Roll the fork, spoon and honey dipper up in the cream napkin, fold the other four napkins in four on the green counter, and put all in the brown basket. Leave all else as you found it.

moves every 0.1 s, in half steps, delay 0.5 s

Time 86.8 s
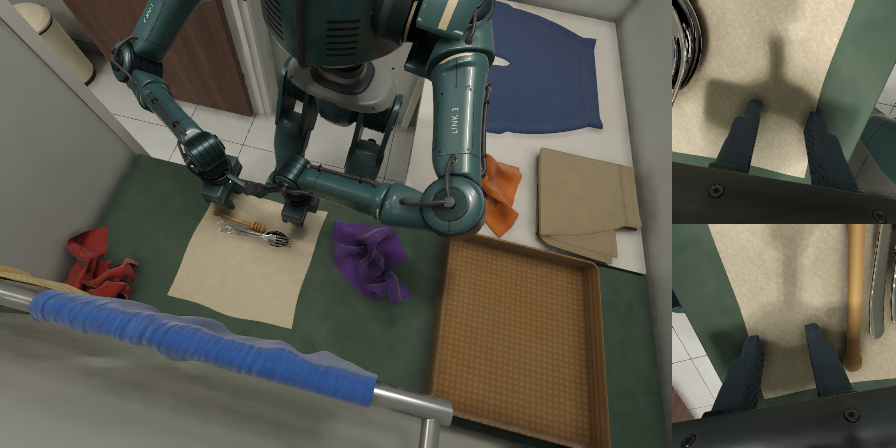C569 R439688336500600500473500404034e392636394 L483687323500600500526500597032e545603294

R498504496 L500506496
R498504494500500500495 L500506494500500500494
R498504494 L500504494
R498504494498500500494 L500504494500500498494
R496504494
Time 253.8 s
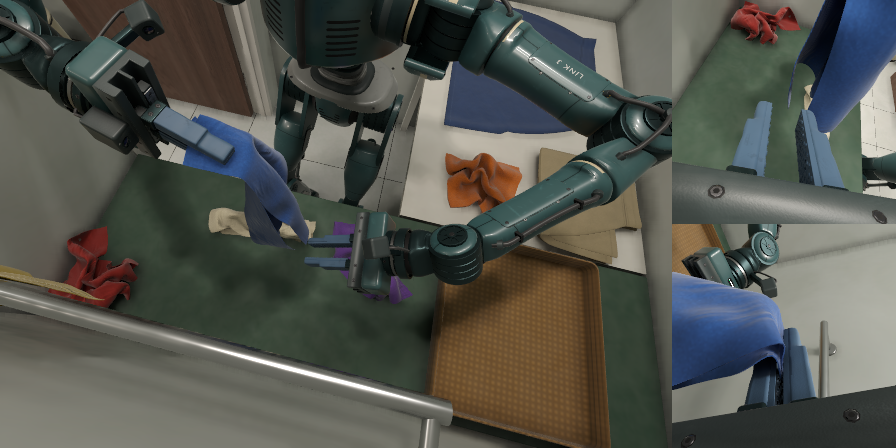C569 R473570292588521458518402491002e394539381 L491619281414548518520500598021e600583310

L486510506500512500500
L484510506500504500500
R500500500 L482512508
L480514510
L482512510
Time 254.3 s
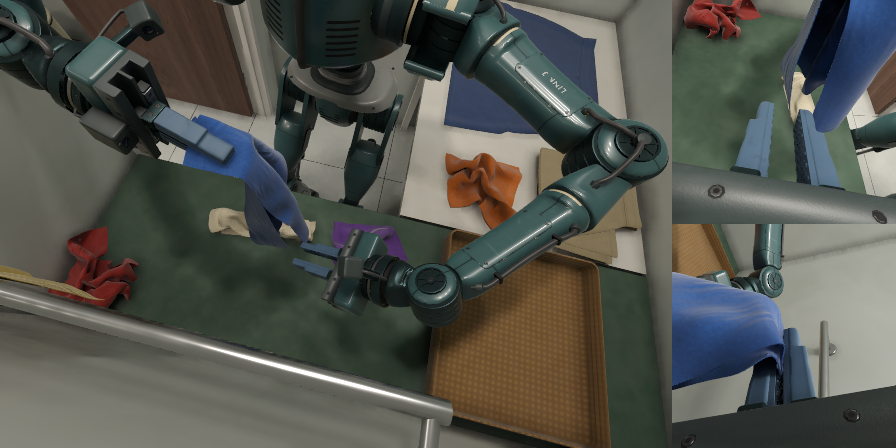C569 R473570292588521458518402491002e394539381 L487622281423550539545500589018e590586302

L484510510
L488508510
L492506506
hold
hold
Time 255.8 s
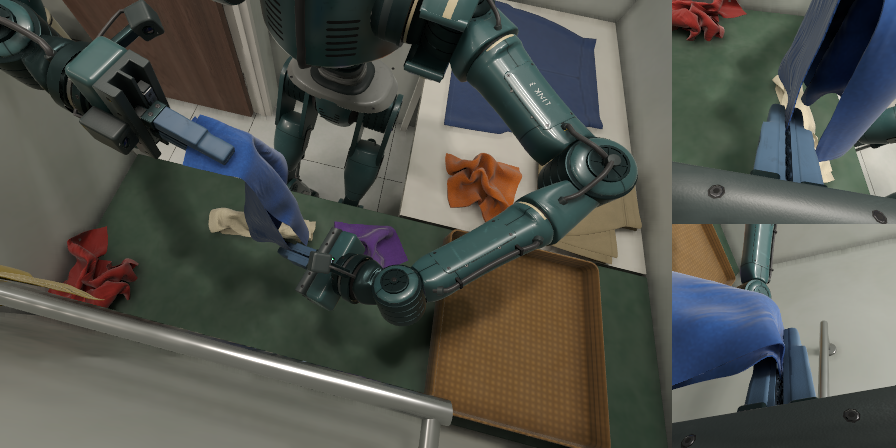C569 R473570292588521458518402491002e394539381 L480626285424550542548500588002e586589300

hold
hold
R500506498504504500500 L512494496496498498500
R498512494510508500500 L524488490494498494500
R498520492518512498500 L536482486490496492500
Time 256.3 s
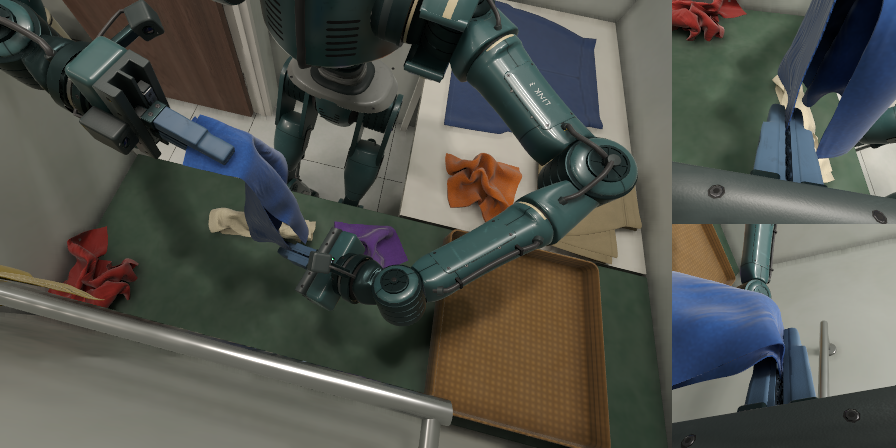C569 R473570292588521458518402491002e394539381 L480626285424550542548500588002e586589300

R498528490522514498500 L544476480486494488500
R498534488524516498500 L546472480486492488500
R496534488524518498500 L544470482486492488500e528470520
R496538488524518498500e506500492 L540470482486492488500
R498542490524516498500 L534468484486494488500
R498544490524516498500 L528468486486494488500
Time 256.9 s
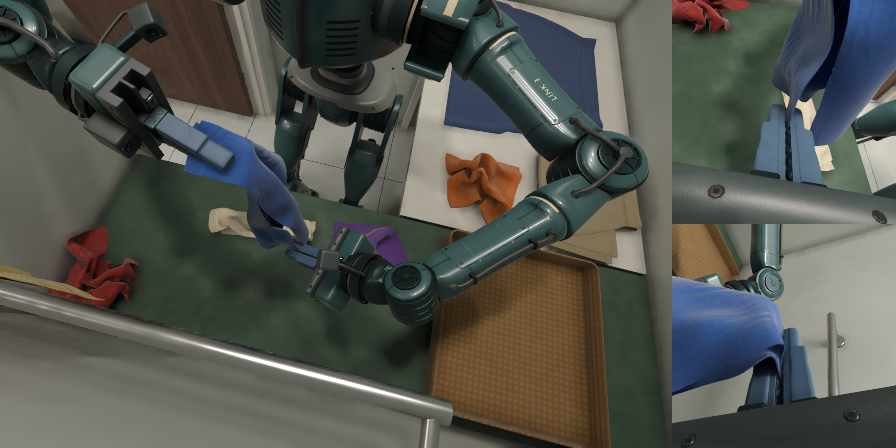C569 R472573291586524454517403480002e396538381 L486624282426556537546503589002e591585303

R498544488524518498500 L524466488486492488500
R500548488526518498500 L520464490486490486500
R502554490524516498500 L514462492484490484500
R504562488524518498500 L510458492482490482500
R506570486524518498500 L510454494482488482500
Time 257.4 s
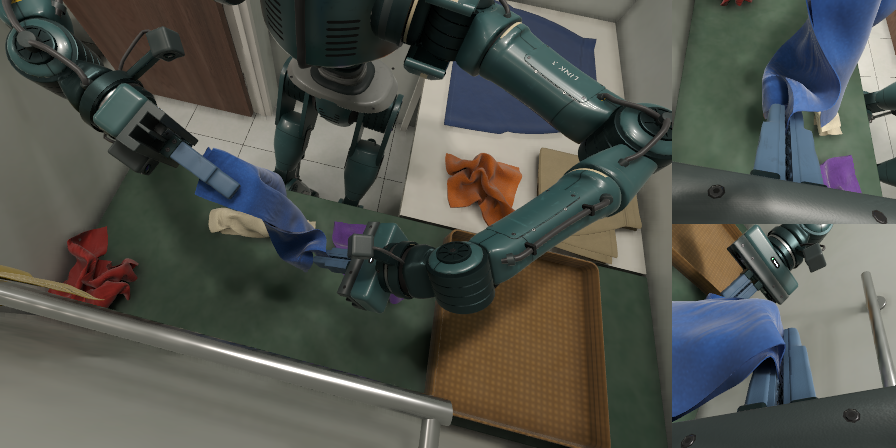C569 R472584288579534448510410457002e398537379 L497615278431568523541510591002e597579308

R508576484524516496500 L510450494484486482500
R510578484524516496500 L510448496484488482500
R512578486524518498500 L510448496482488480500e486458502
R512574488524518498500 L510450496482488480500
R510570490524518498500 L508452498482488480500
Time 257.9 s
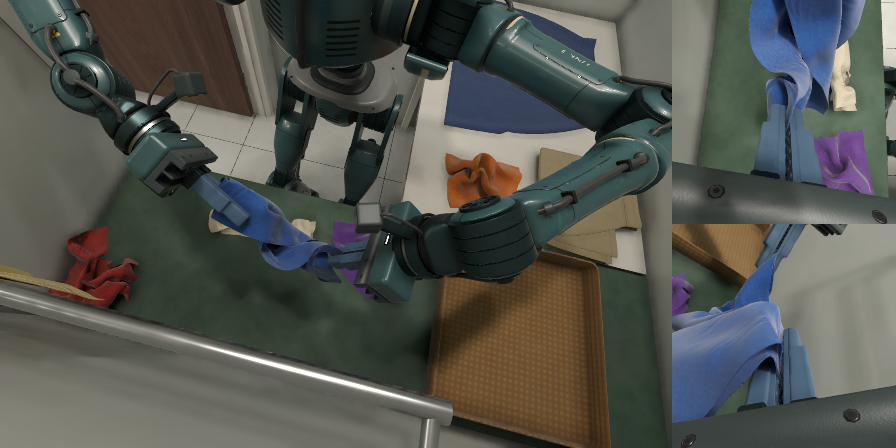C569 R472599285570545445499423437002e403539372 L501604275440580506534519592002e598572310

R506562490524516498510 L508458496484488482500
R502548494522514498505 L508464496486488482500
R500534496518514498514 L506470498486488484500
R498524500512510500500 L504476500488490486500
R496518500508506500525 L504480498492492488500
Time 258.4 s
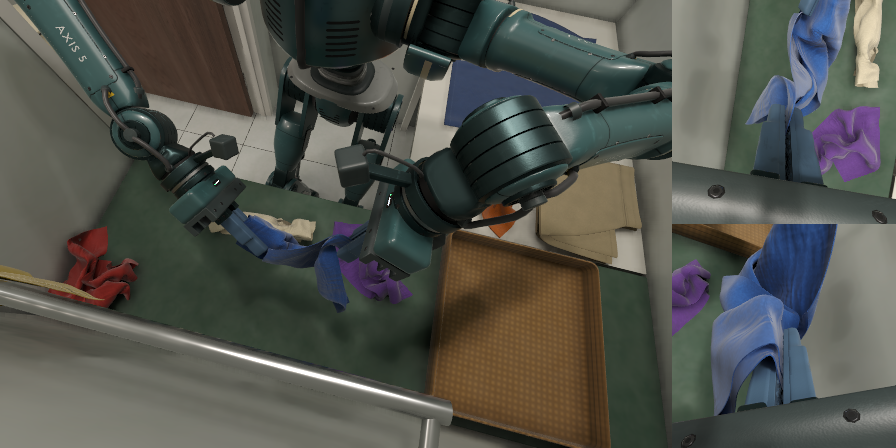C569 R475620281563555446486439422002e408546361 L504590274456589486527528592002e594562310

R496514500506504500500 L502484498494492490500
R494512502506504500509 L502486498494492492500
R486512506 L502490500496494494500
R478512510 L500492500498498498500
R464512514 L498494500
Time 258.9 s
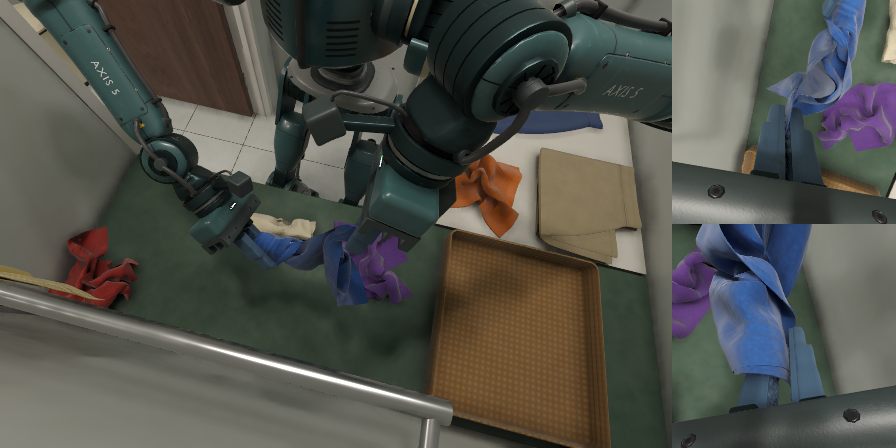C569 R476631280558563448476453415019e415546357 L506582274472592471522536591002e589555310

R454512518500500500503e472500514 L500494500
R450510520e472498518
R452508518e468502520 L500498500
R460506516e470504518
R470504510e476504514
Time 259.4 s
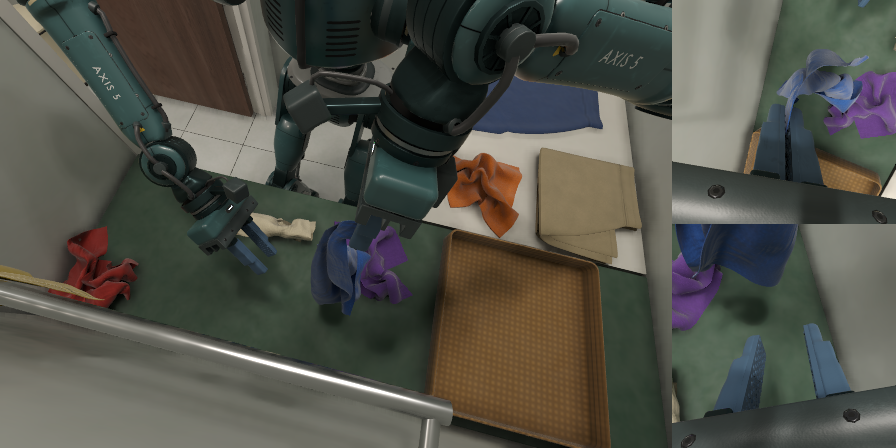C569 R472634281557565449474456414032e412547358 L506579274479592466520538590002e587552310

R486502506e486504508
hold
R500500500
hold
R500500500
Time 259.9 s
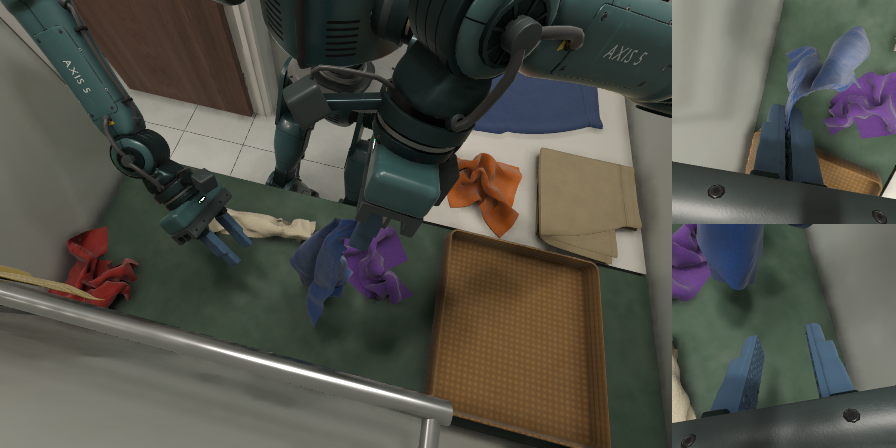C569 R460636286557565449473456414035e404548363 L506578274478592466520538590002e587552310

hold
hold
hold
hold
hold
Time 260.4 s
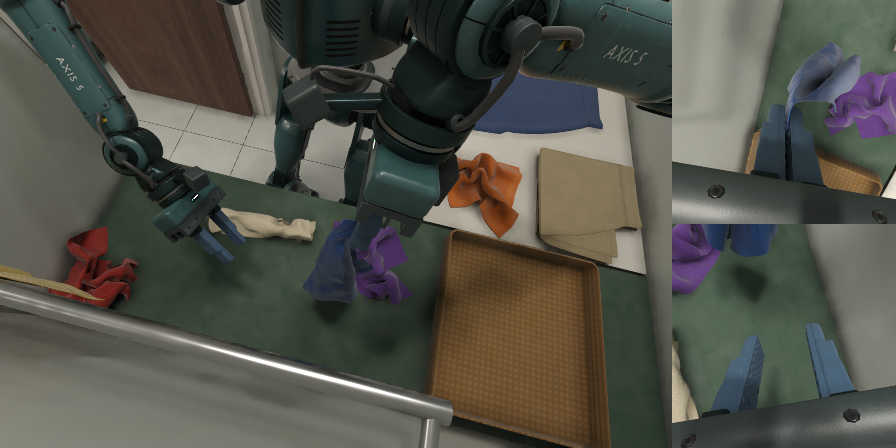C569 R458636286557565449474456414035e403548363 L506578274479592466520538590002e587552310

hold
hold
hold
hold
hold
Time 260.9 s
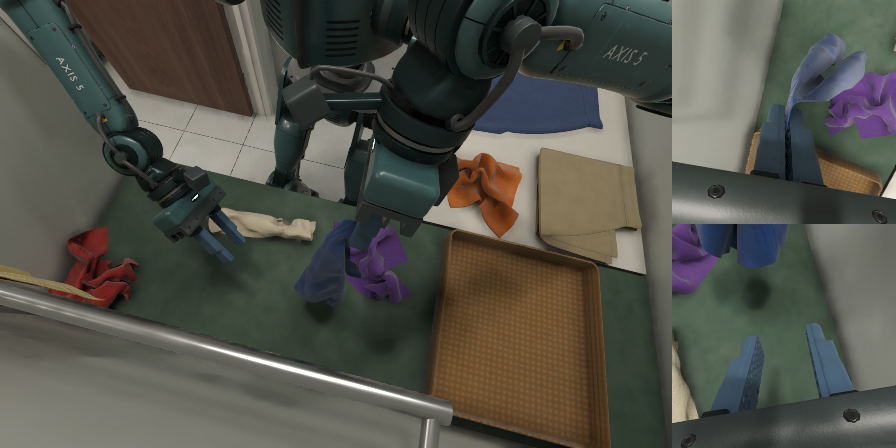C569 R458636286557565449474456414035e403548363 L506578274479592466520538590002e587552310

hold
hold
hold
hold
hold
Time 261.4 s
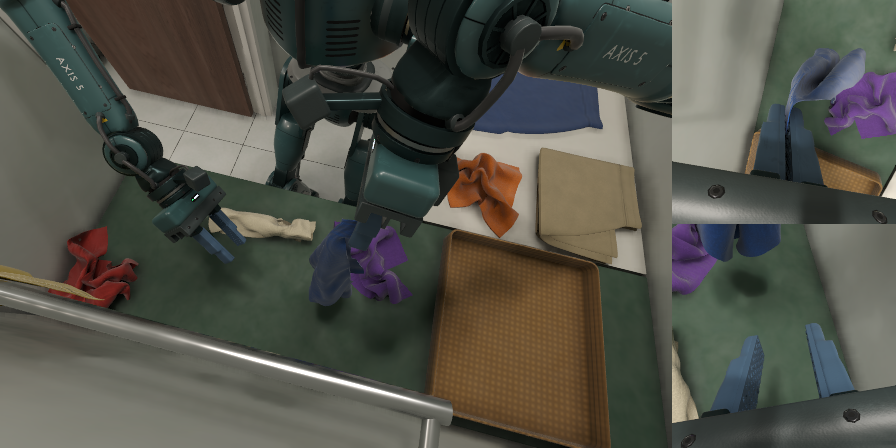C569 R459636286557565449474456414035e403548363 L506578274479592466520538590002e587552310

hold
hold
hold
hold
hold
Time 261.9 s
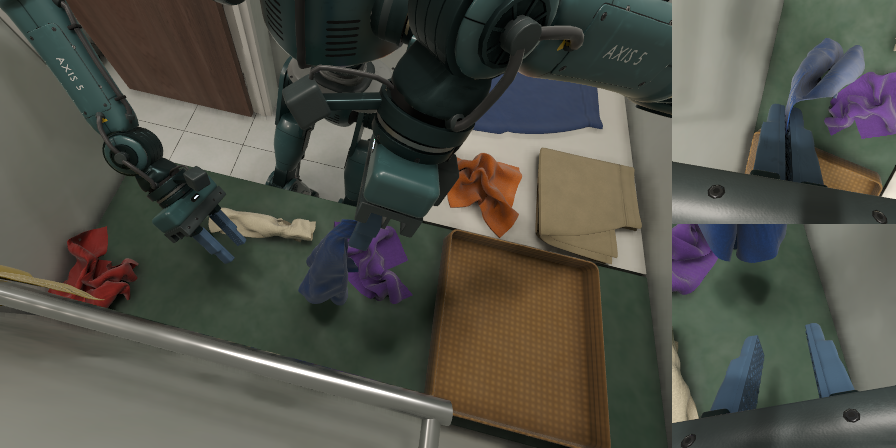C569 R459636286557565449474456414035e403548363 L506578274478592466520538590002e587552310

hold
hold
hold
hold
hold
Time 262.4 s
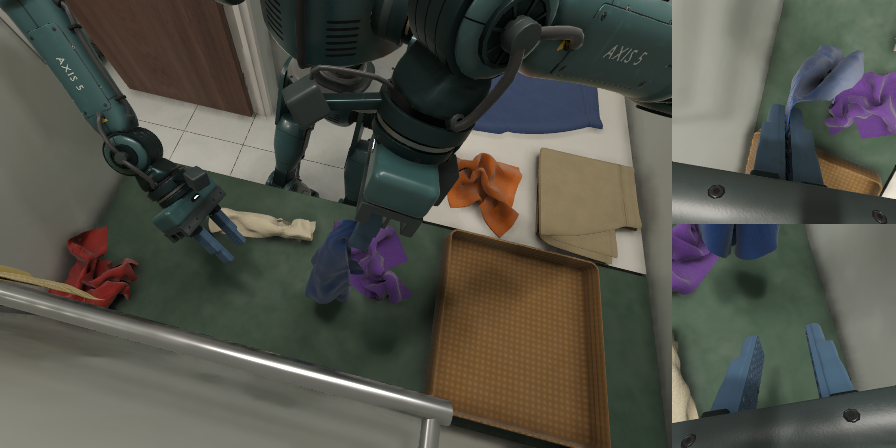C569 R459636286557565449474456414035e403548363 L506578274478592466520538590002e587552310

hold
hold
hold
hold
hold
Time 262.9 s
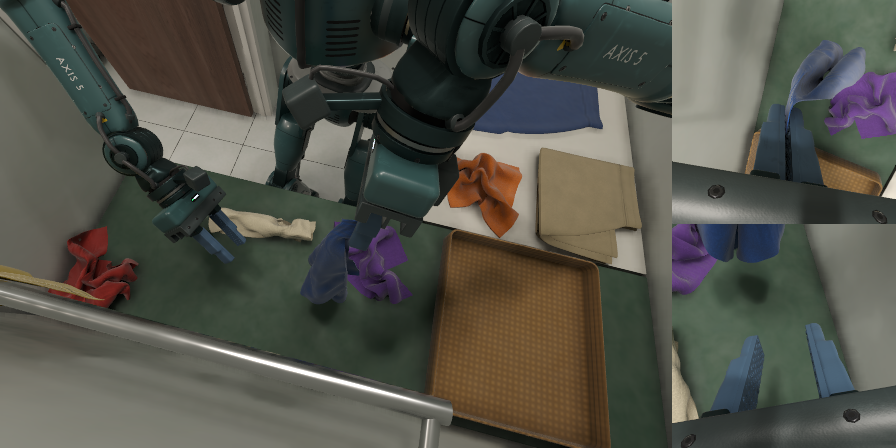C569 R459636286557565449474456414035e403548363 L506578274478592466520538590002e587552310

hold
hold
L500500500502494502500
L498500500502486504500
L496500502504478506500
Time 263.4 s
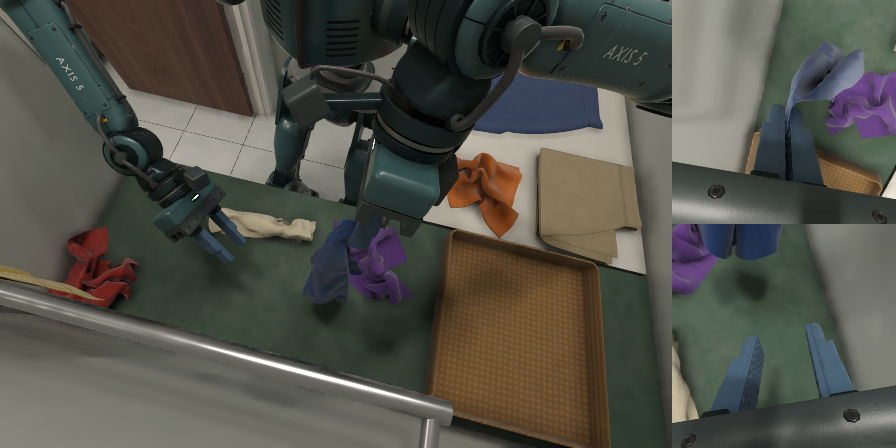C569 R459636286557565449474456414035e403548363 L506578274478592466520538590002e587552310

L496500502506472506500e492488502
L496500500506470506500
L496498500506470508500
L496498500506468508500
L496500502506468508500
L496500502506470508500
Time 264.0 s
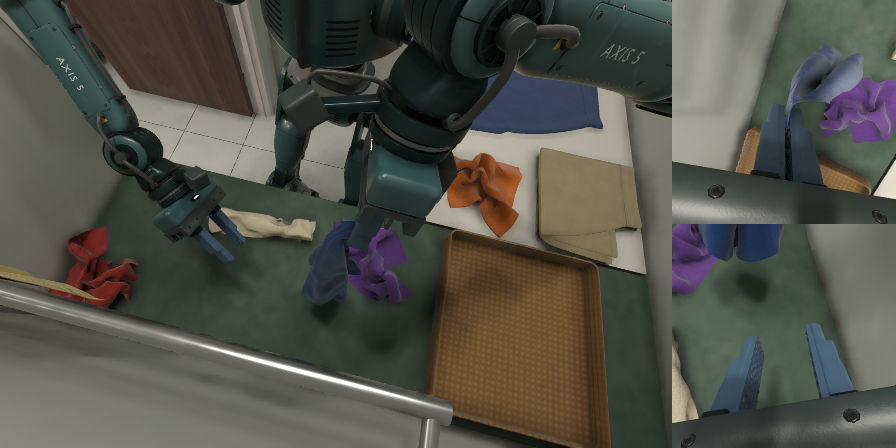C569 R459636286557565449474456414035e403548363 L506578274480592466507536593002e586551310

L498500502508470508500
L498500500508470508500e492488504
L496500500506470508500
L494498502506470508500
L496500502506470508500
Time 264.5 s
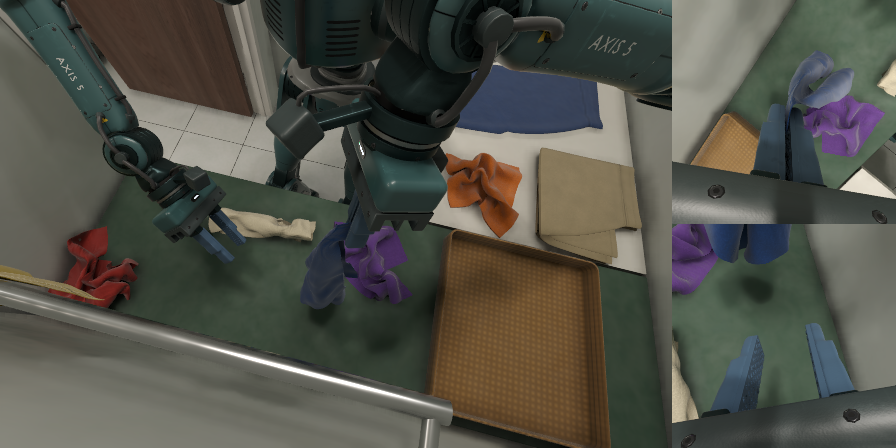C569 R458636286557565449474456414035e403548363 L505578274483593466478530593002e584549309

L496500500506470506500
L496500500506470506500
L496500502506470508500
L496500502506468508500
L496500500508468508500
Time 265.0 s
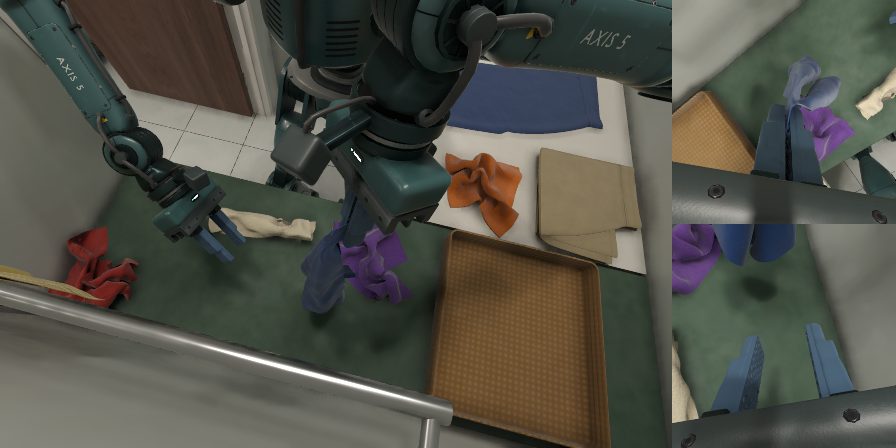C569 R458636286557565449474456414035e404548363 L504578274485594468450521584002e582547310

L496500500508470508500e494490502
L496500502506470508500
L496498502504470508500
L496500500506470508500
L496500500506470508500
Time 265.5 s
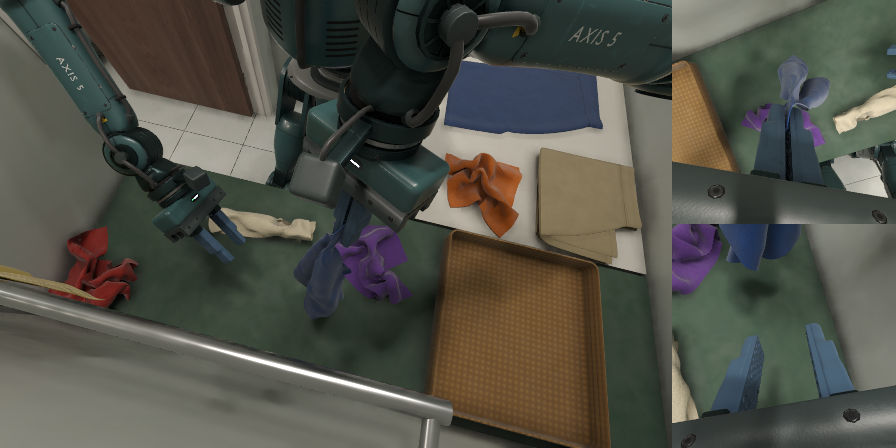C569 R459636286557565449474456414035e404548363 L503578275488595470427512567002e579546309

L496502502506470508500
L494500502504468508500
L494500500504468508500
L496500500506470508500e492490504
L496500500506470508500
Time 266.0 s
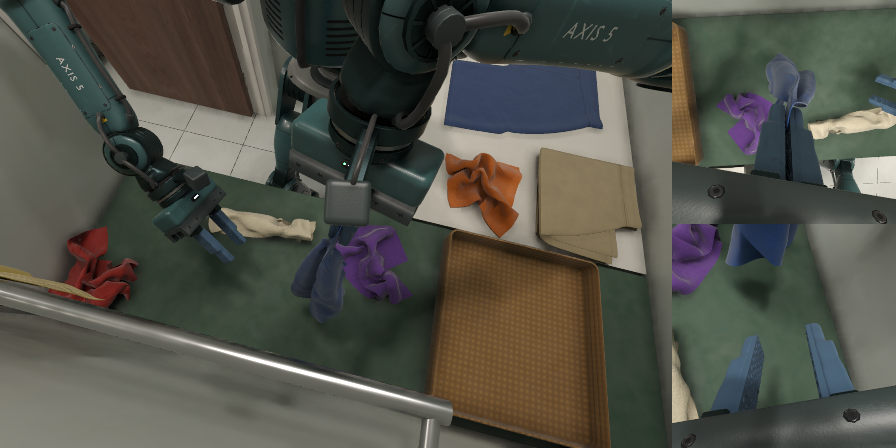C569 R459636286557565449474456414035e403548363 L501578275488595472410502544002e578544310

L496498502504470508500
L496500502504470506500
L496500500506468508500
L494500500506470508500
L494500500506470508500
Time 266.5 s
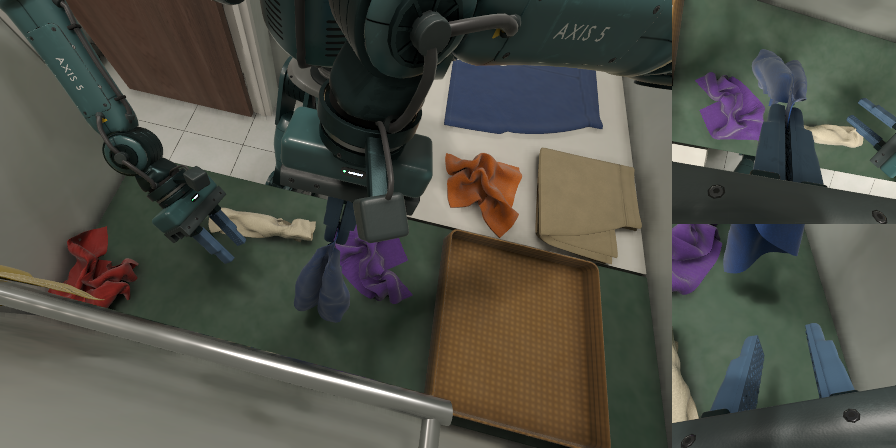C569 R458636286557565449474456414035e403548363 L500578275489596474402493516002e576542310

L496500502504468508500
L496500502504468508500e496492506
L496500500506470508500
L494500500506470508500
L496500500504474506500
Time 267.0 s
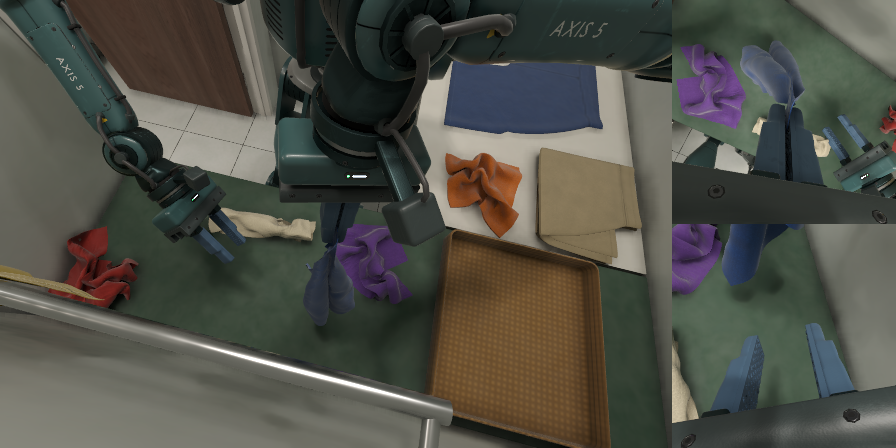C569 R459636286557565449474456414035e403548363 L499578275489597476402486488002e575541310

L496500500504476506500
L498498500502482504500
L498500500502488502500
L500500500502494502500
L500500500
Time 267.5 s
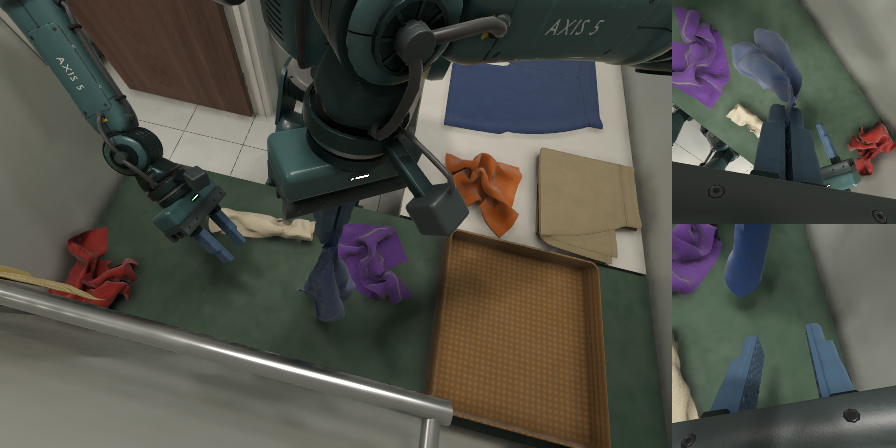C569 R458636286557565449474456414035e404548363 L498578276489597478411481459002e573540311

hold
hold
hold
hold
hold
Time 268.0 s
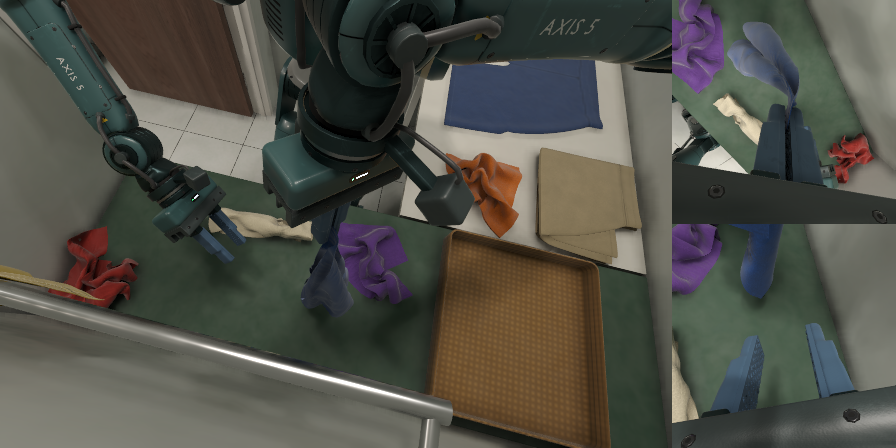C569 R458636286557565449474456414035e404548363 L497578276489597479417479448002e573540311

hold
hold
hold
hold
L500500502498504498500
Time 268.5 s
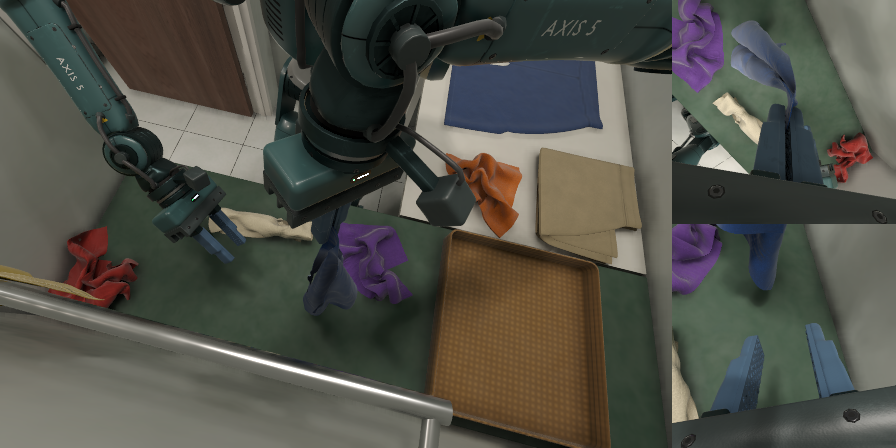C569 R459636286557565449474456414035e404548363 L497578276489597479417479448002e573540311

L502500502498510498500
L502500504498518496500
L504500506498522494500e504498502
L504500506496524494500
L504500506496526494500
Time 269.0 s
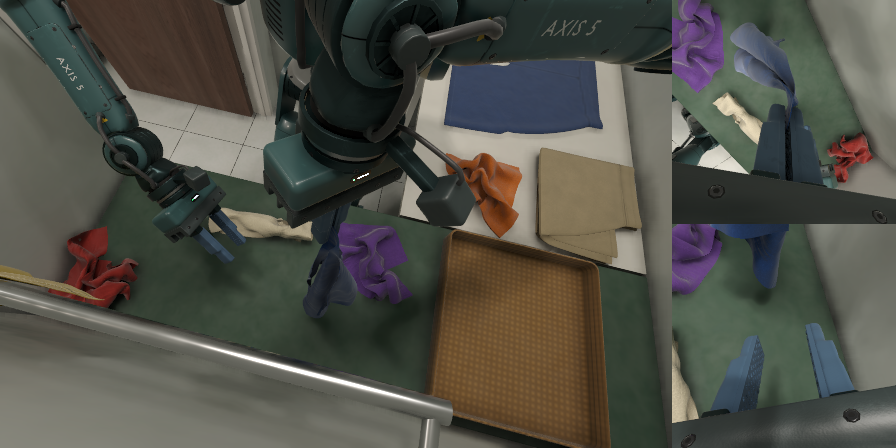C569 R459636286557565449474456414035e404548363 L497578276489597479417479449002e573540311

L504500506498526494500
L502500506498524494500
L502500506498526494500
L504500506498526494500
L504500506496526494500
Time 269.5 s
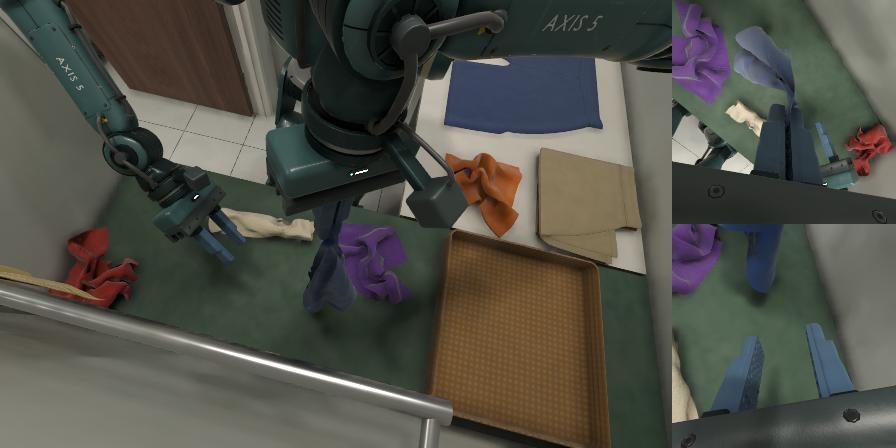C569 R459636286557565449474456414035e403548363 L498578277489597478408482466002e574540311

L504500506496524494500
L504500506498524494500e506498504
L504500506498526494500
L504500506496526494500
L502500506496526494500
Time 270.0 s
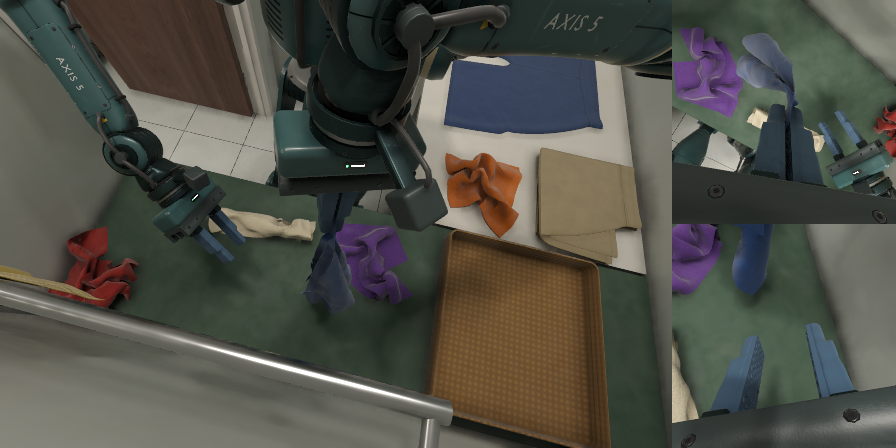C569 R458636286557565449474456414035e403548363 L499578279489597478401487490002e575542310

L502500506498524494500
L504500506498524494500
L504500506496526496500
L504500506496526496500
L504500506498526494500
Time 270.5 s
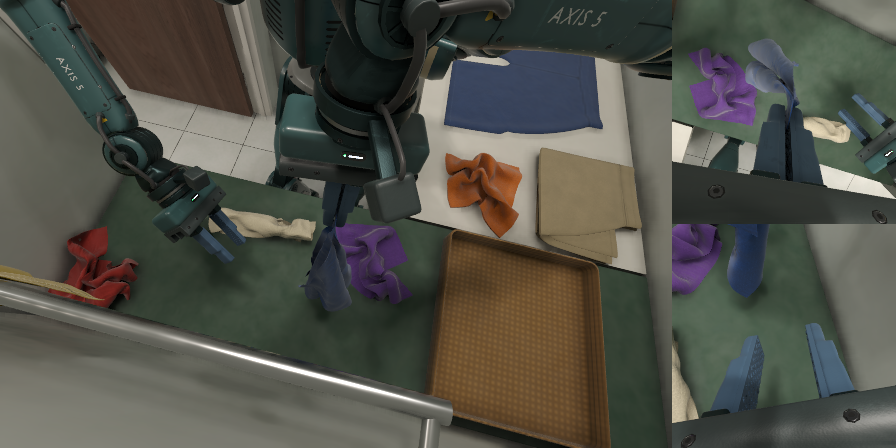C569 R459636286557565449474456414035e403548363 L500578280490597477401493514002e577542311

L504500506498526494500
L504500506496526494500
L504500506496524494500e504498504
L502500506498524494500
L502500506498524494500
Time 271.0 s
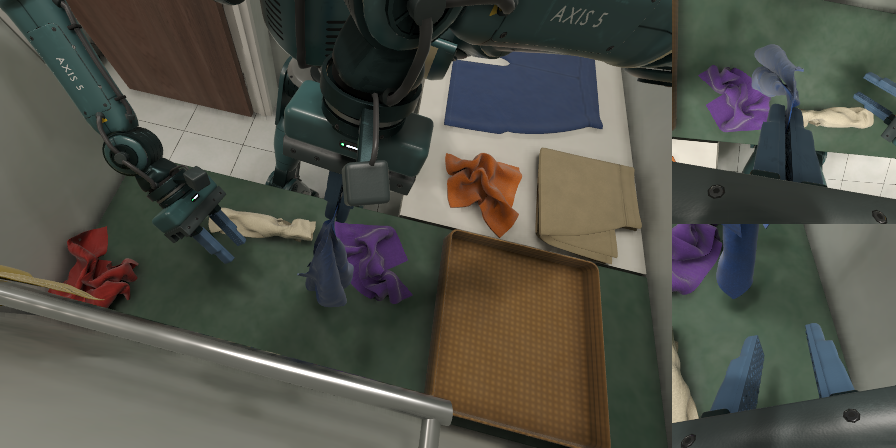C569 R459636286557565449474456414035e403548363 L501578282489597477407498537002e578544310

L504500506498522494500
L504500504498520496500
L502500504498516496500
L500500502498510498500
L500500502
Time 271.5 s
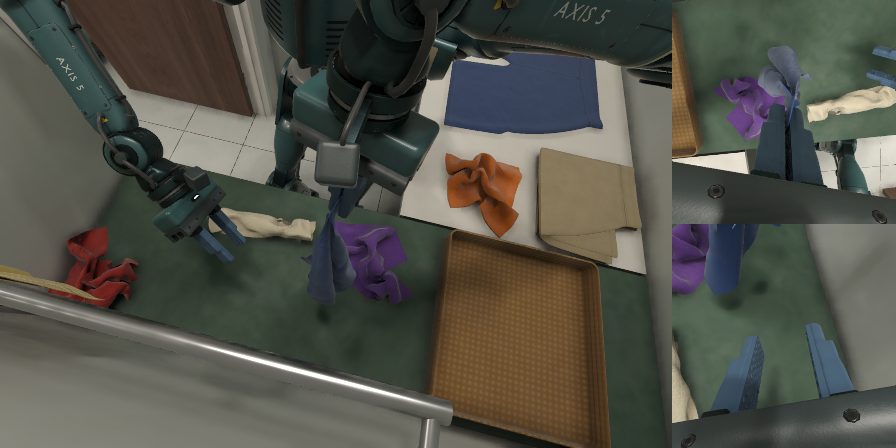C569 R458636286557565449474456414035e404548363 L502578283489597477418505557002e579544310

L500500500500502500500
L500500500
hold
hold
hold
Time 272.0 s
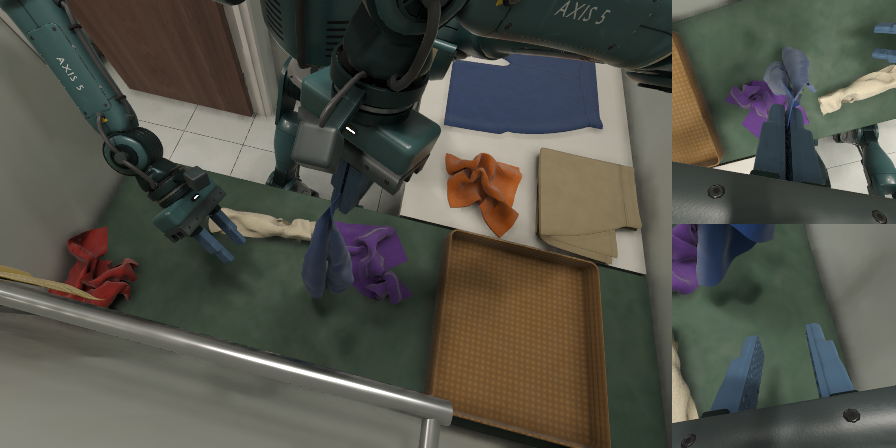C569 R458636286557565449474456414035e404548363 L502578284489597476428508568002e580545310

hold
hold
hold
hold
hold
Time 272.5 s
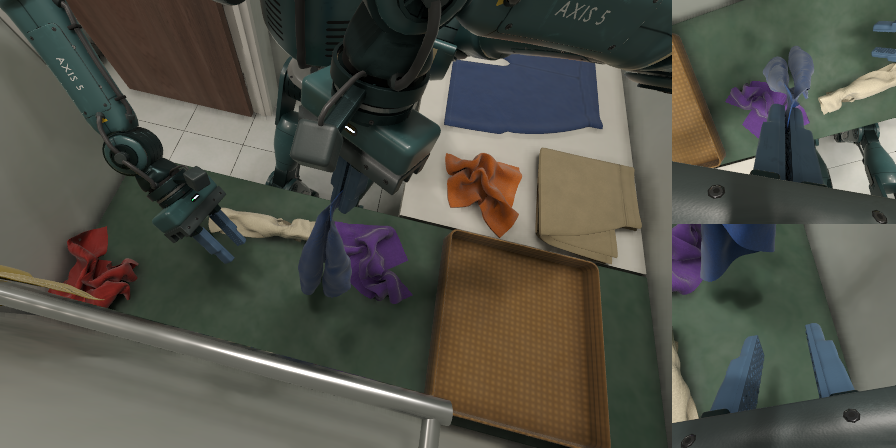C569 R459636286557565449474456414035e404548363 L502578284489597476428508569002e580545310

hold
hold
hold
hold
hold
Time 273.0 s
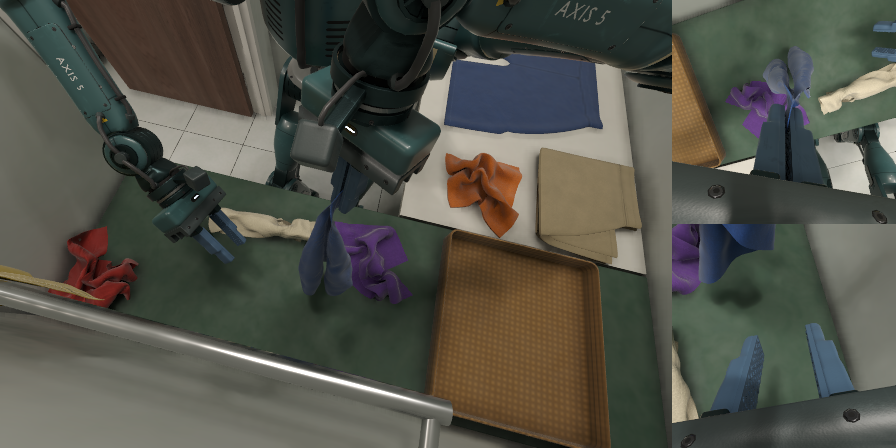C569 R459636286557565449474456414035e404548363 L502578284489597476428508569002e580545310

hold
hold
hold
hold
hold
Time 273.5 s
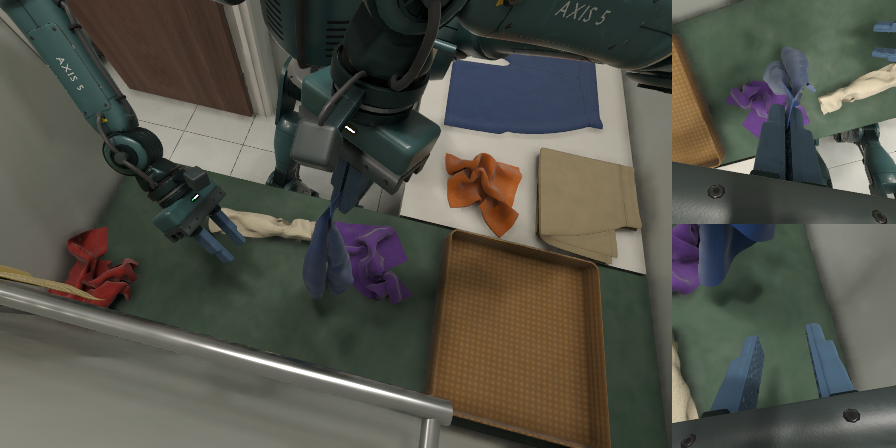C569 R459636286557565449474456414035e404548363 L502578284489597476428508569002e580545310

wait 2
R506500500504504498500 L500500498
R514498502506510494500 L500500496
R524494502508516492500 L498500492
R530494502510522490500 L496500490
R534494502512524490500 L496500490
R532494504512524488500 L498500490
R532494504512524488500 L498500490
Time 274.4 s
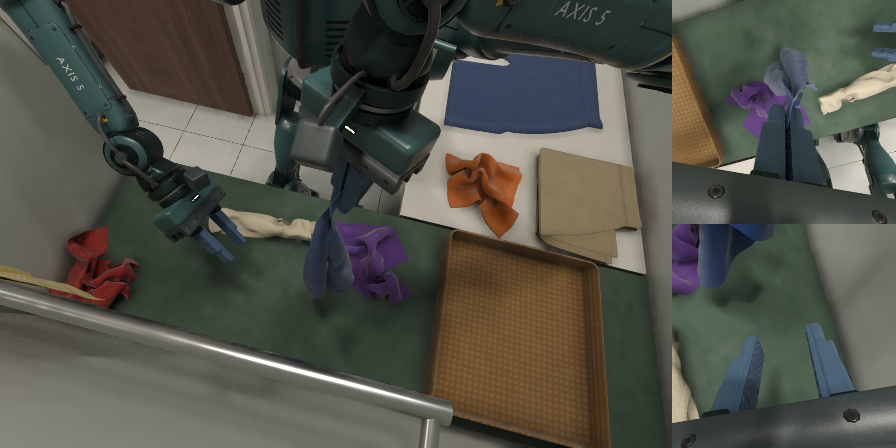C569 R459636286556565449471458414035e404548363 L502578284489597476428508569002e580545310

R532496504512524488500 L496500490
R532494502512522490500 L496500490
R532494502512522490497 L498500490
R534494504512524488500 L498500490
R532494504512524488500 L498500490
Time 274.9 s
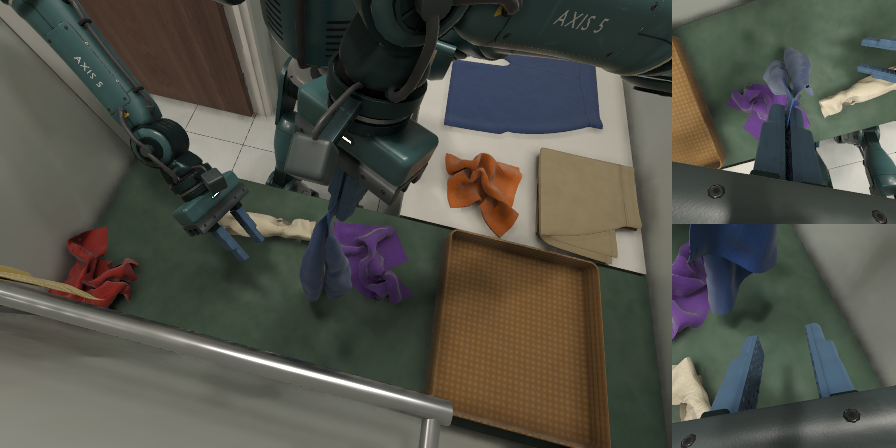C569 R468635287552565444450470419035e400553362 L502578282489597477428508569002e579545309

R530494504512522490500 L496500490500500498500
R532494504512522490500 L498500490
R530494502510520490500 L498500490
R526496502508518490500 L498500492
R520498502506514494500 L498500494e498494504
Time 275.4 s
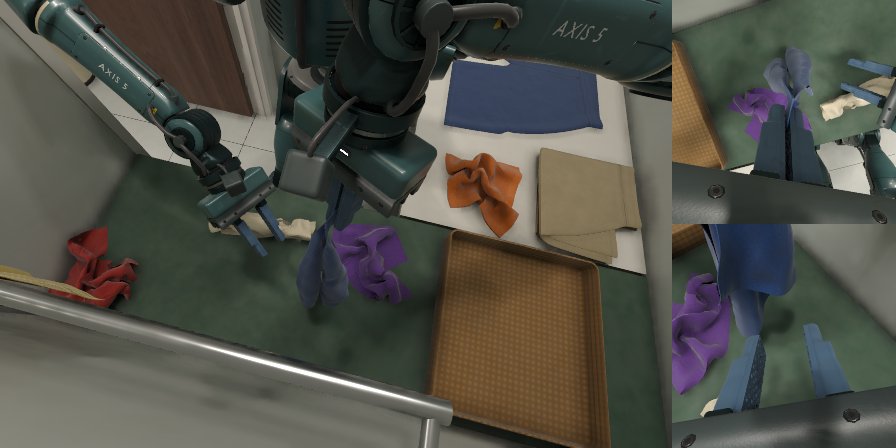C569 R477633288545567441431485430032e398562360 L501578279489597477428508569002e577545309

R514498502506510496500
hold
hold
hold
hold
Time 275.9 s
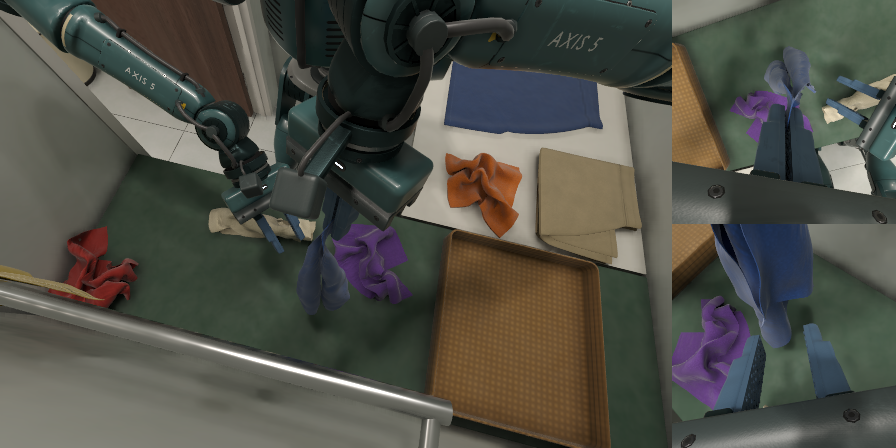C569 R484632289540569440418498443032e401566356 L500578276490597477428509569002e576545308

L500500500
hold
hold
hold
hold
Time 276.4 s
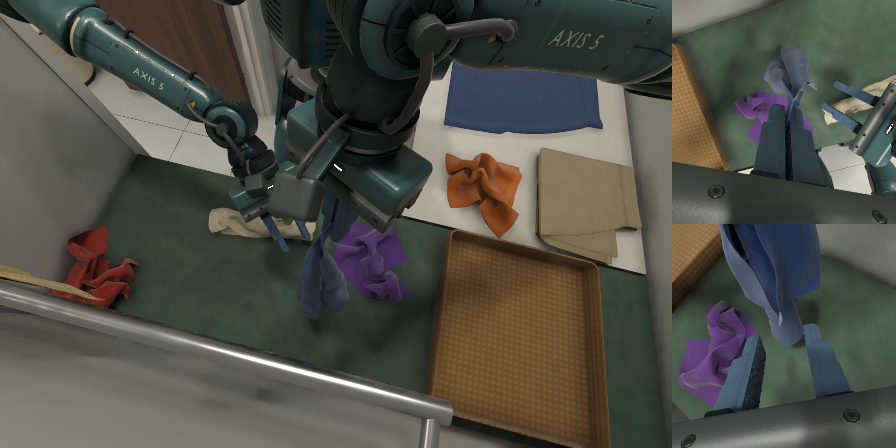C569 R485631289539570440416500446032e402566355 L500578276490597477428509569002e576545309

hold
hold
hold
hold
hold
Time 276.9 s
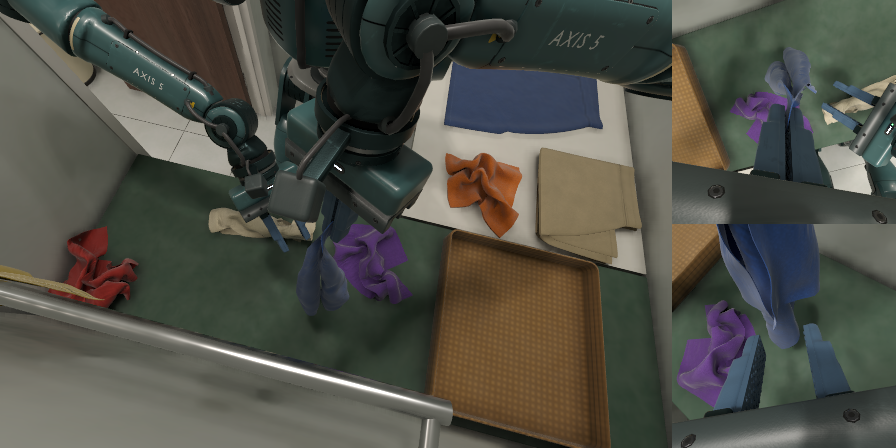C569 R485631289539570440416500446032e402566355 L500578276489597477428509569002e576545308

hold
hold
hold
hold
hold
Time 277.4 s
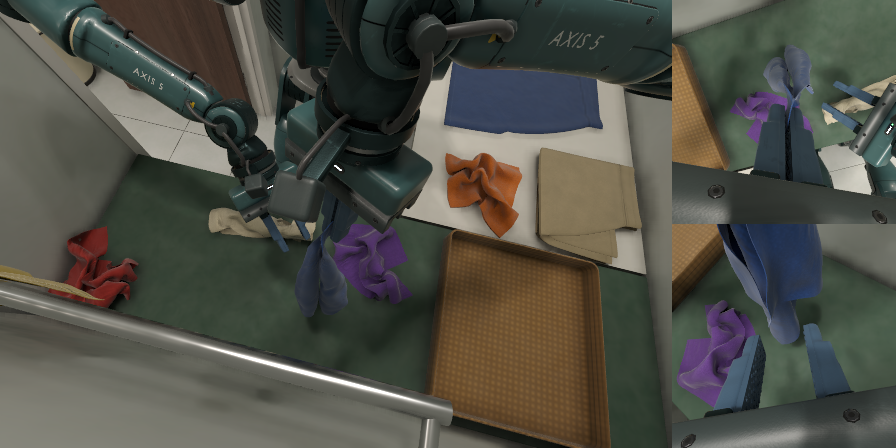C569 R485631289539570440416500446032e402566355 L500578276490597477428509569002e576545308

R504504498
R508506496
R512510494
R514514490500500500497
R516516488
R516516488500500500497e518508486
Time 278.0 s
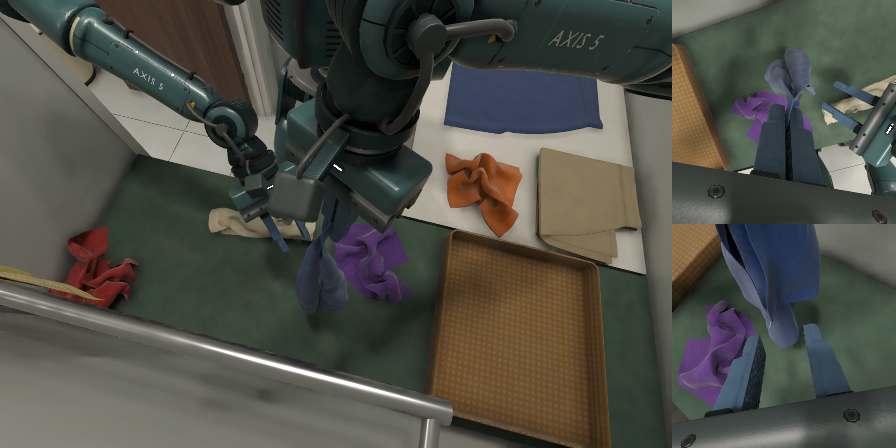C569 R486632289539570440416500446032e402566355 L500578276490597477428509569002e576545308

R514514488e516508488
R512514488e512510490
R510514488e512512490
R508514488e510510492
R506510492e508508494
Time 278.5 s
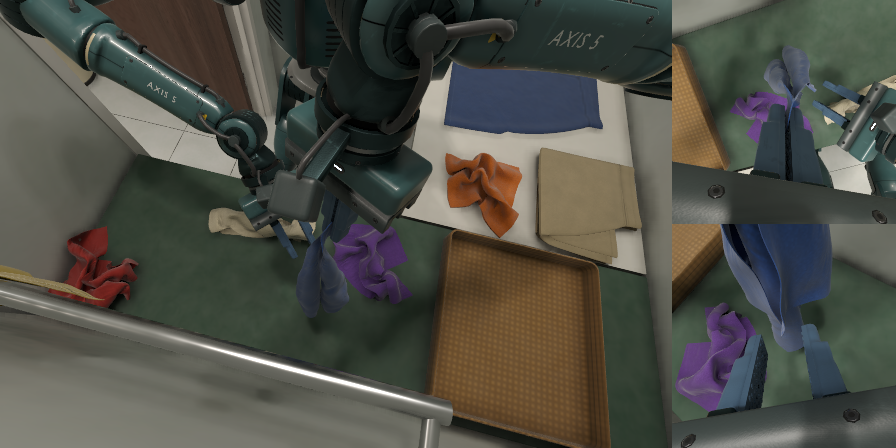C569 R489635286539570440416501446028e406569352 L500578276490597477428509569002e576545308

R502506494e506506496
R502502496e502504498
Re500500500
hold
hold
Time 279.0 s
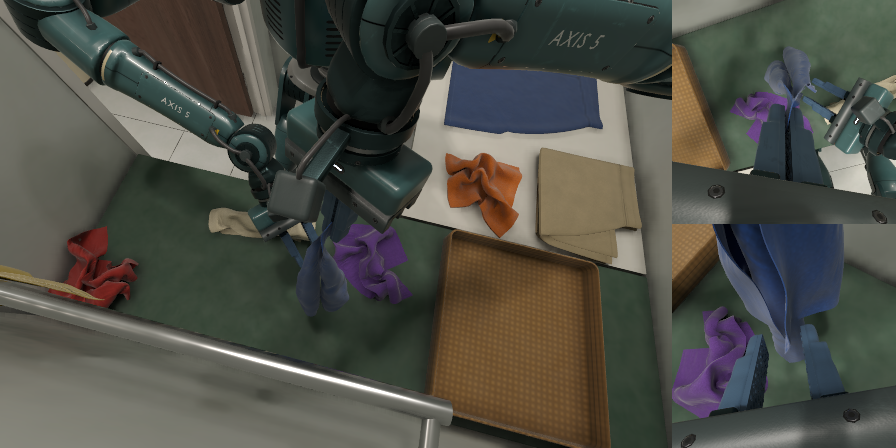C569 R492639283539570440416500446028e409572349 L500578276490597477428509569002e576545308

R500500500500500500472
hold
hold
hold
hold
